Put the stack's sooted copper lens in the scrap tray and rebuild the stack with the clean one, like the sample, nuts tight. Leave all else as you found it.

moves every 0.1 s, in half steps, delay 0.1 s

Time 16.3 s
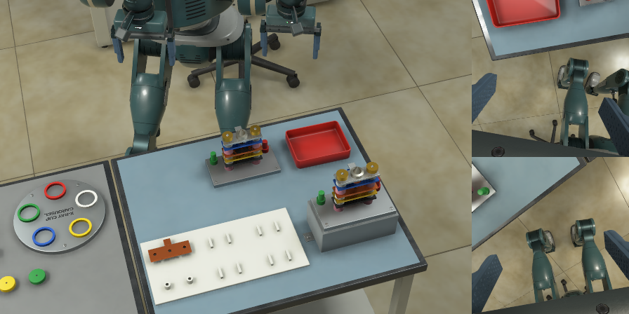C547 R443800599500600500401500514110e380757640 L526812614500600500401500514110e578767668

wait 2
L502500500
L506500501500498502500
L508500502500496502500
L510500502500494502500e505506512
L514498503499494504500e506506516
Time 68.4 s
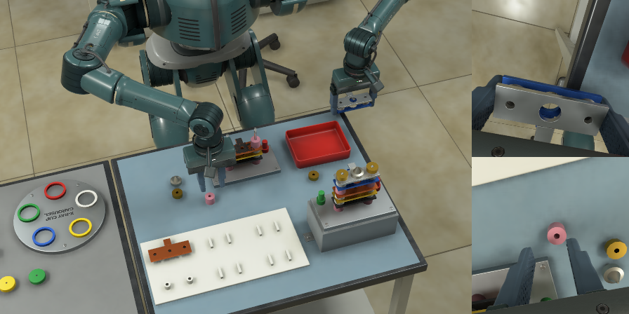C547 R479853550501600499404501473035e409788579 L568863619499600500404499474093e608797682

R561432563
R562438565
R562438565
R562438565
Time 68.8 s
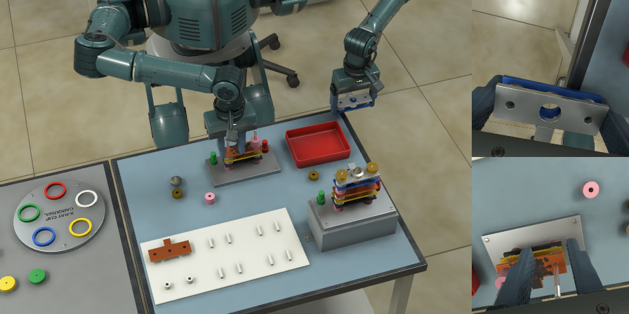C547 R492839563501600499404500473035e417779581 L568863619499600500404499474093e608797682

R561448563
R547486549
R531528533
R515558514
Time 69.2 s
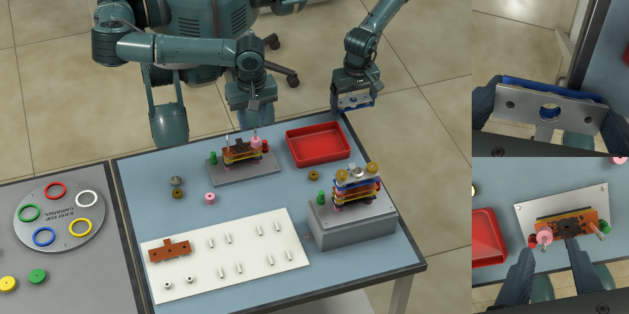C547 R503832575500600499404500473035e427774583 L568863619499600500404499474093e608797682

R505566503e506522491
R500564500
R498552500
R498532500
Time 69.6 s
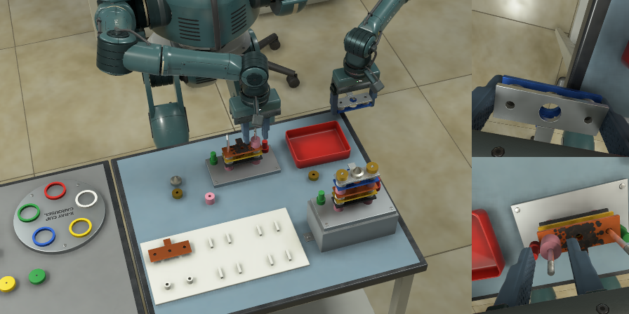C547 R504845576501600499404500473035e429778582 L568863619499600500404499474093e608797682

hold
hold
R500500500500500500483
hold
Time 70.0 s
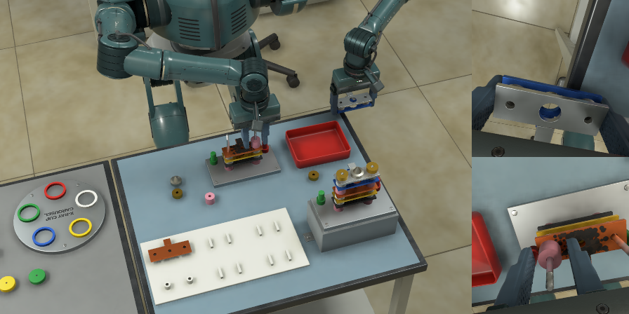C547 R504848576501600499404501473035e429780581 L568863619499600500404499474093e608797682

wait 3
R500500502500500500495
hold
hold
R500468500
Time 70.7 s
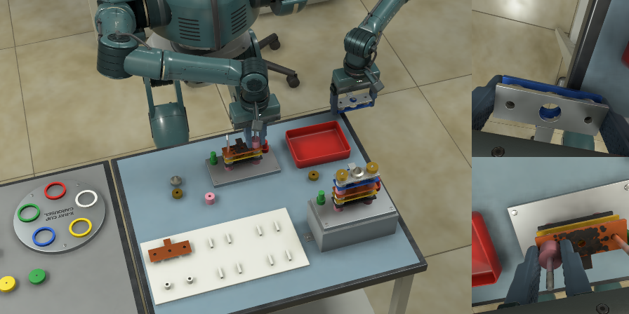C547 R504848576501600499404500473022e429780581 L568863619499600500404499474093e608797682

R500434500
R500404500
R501402496500504500500
R508446477500522500500
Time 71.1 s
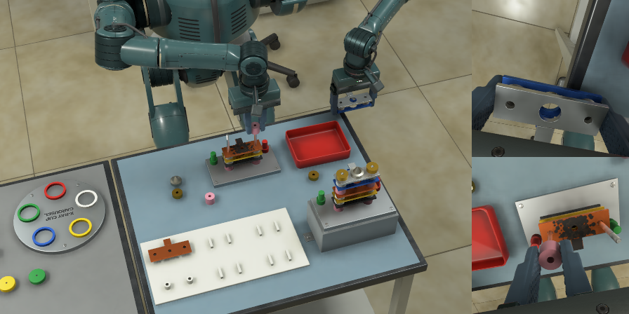C547 R504833576501600499404501473022e428775583 L568863619499600500404499474093e608797682

R513506458500542500500e519498505
R517558442500554500500
R520582439500558500500
R518592436500560498500
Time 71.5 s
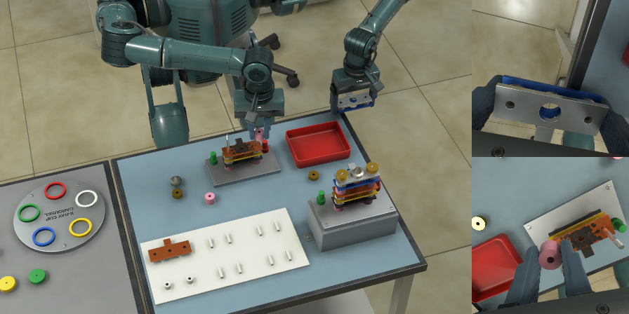C547 R507836567500600500400500504022e432774584 L568863619499600500404499474093e608797682

R518594438499560498500
R516592446498554500500
R513588456498546500500
R509574471498526500500
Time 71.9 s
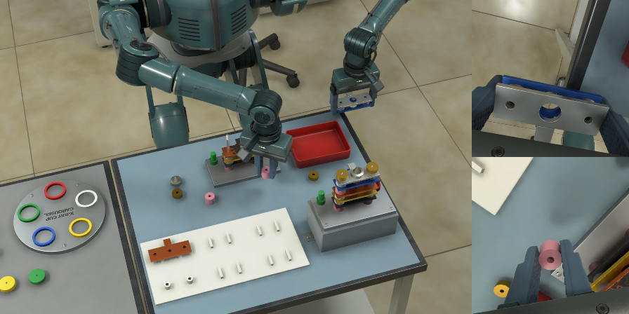C547 R510856555501600500410501543022e439786581 L568863619499600500404499474093e608797682

R503558486498510500500
R501534496
R500512500500500500513
hold
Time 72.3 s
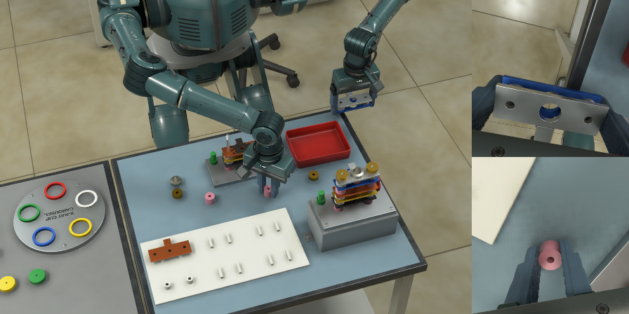C547 R511866552501600499414501551022e443793581 L568863619499600500404499474093e608797682

hold
hold
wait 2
R500472500
R500442502500502500529
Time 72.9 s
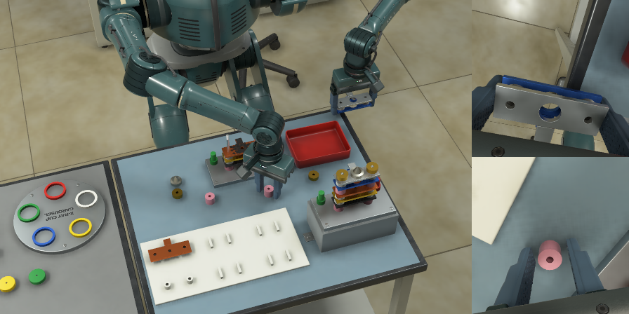C547 R511866552501600499414501551035e443793581 L568863619499600500404499474093e608797682

R493422513500510498500e482448506
R481424528502524499500
R465436547502544499500
R457454565503562497500
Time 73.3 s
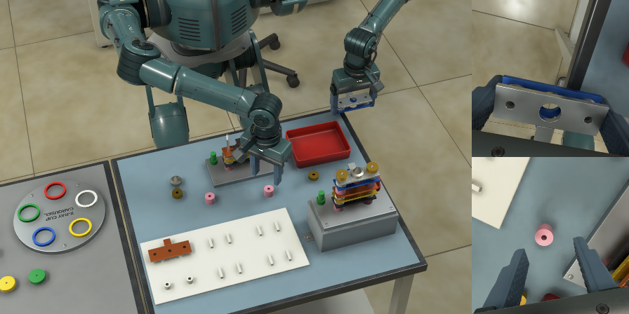C547 R509852555501600500418501557054e439784582 L568863619499600500404499474093e608797682

R450466574503570497500
R451474572503568497500
R460494562503558497500
R470516546503546497500e467476510
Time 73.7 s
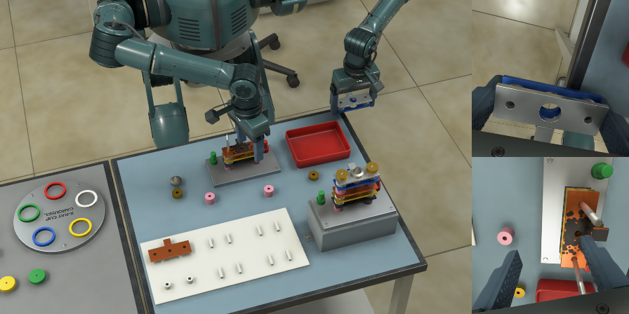C547 R500844569504600500453502588064e425773584 L568863619499600500404499474093e608797682

R481534526502526499500
R491542512
R497530503
R502510500500500500478
